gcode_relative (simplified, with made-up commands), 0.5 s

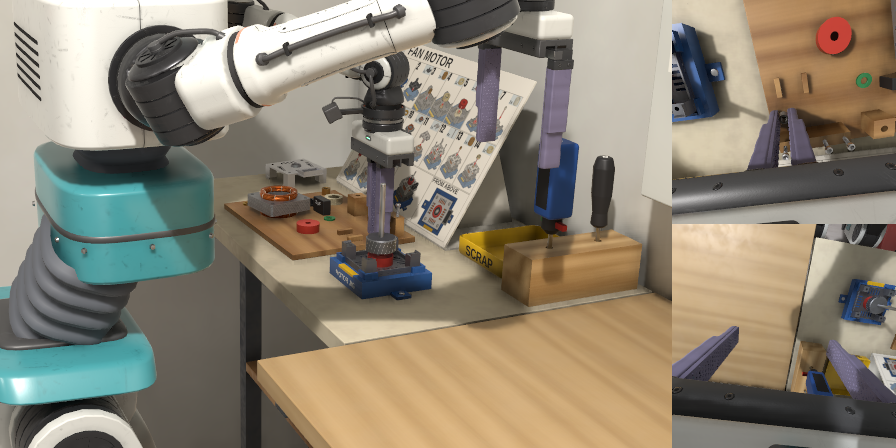R 480 -225 257, 0 0 -100, 0 100 0, 128. L 493 160 26, 0 0 -100, -1 100 0, 13. Base. Camera -267 -1302 575, 40 86 -31, 91 -42 2

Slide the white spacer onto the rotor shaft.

T2 G91 G1 X-14.3 Y-30.3 Z57.4 A0.0 B0.0 C0.0 S0.5
